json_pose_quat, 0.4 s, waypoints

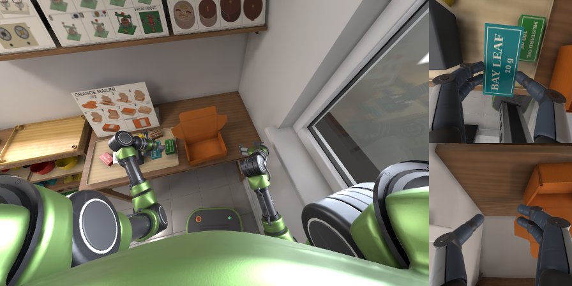R 465 -197 993, 70 13 -70, -26 96 -8, 55, tips 0 -37 145, 12 35 146, -12 35 147. L 478 323 927, 20 5 -98, 22 -98 -1, 47, tips 0 32 144, 12 -33 146, -12 -33 146. Base. Head -2 60. Camera 99 -1 1665, 50 -2 -87, -3 -100 0
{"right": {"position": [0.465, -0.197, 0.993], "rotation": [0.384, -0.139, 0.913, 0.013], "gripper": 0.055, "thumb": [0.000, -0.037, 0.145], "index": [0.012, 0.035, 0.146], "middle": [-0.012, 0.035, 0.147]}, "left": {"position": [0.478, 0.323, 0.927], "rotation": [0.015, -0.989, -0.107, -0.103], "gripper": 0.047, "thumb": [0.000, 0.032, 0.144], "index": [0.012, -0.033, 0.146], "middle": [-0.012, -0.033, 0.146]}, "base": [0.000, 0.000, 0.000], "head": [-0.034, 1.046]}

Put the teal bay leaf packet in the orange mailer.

{"right": {"position": [0.465, -0.198, 0.992], "middle": [-0.012, 0.036, 0.147]}, "left": {"position": [0.499, 0.155, 0.934], "rotation": [0.027, -0.989, -0.117, -0.091], "gripper": 0.032, "thumb": [0.000, 0.007, 0.135], "index": [0.012, -0.009, 0.140], "middle": [-0.012, -0.009, 0.140]}, "head": [-0.037, 1.044]}
